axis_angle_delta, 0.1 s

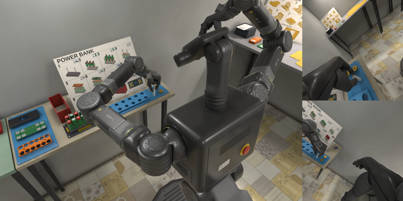R 360 -300 339, 0 0 -100, 100 0 0, 96, tips 15 -12 123, 21 106 124, 4 106 125, -13 107 122, -28 104 102. L 498 -80 51, 0 0 -100, 0 100 0, 0, tips 15 -36 124, 16 -57 125, 6 -44 67, -10 -40 59, -21 -39 54. Base. Camera -220 412 761, 62 -40 -67, -56 -83 -2

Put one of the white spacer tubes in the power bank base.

right position: 0.0 0.0 0.0
left position: 0.0 0.0 0.4; gripper: 0.0; thumb: 0.1 -0.9 -0.3; index: 0.2 1.0 -0.3; middle: 0.0 0.0 -0.2; ring: 0.0 -0.1 -0.2; little: 0.0 -0.1 -0.1
base: 0.0 0.0 0.0
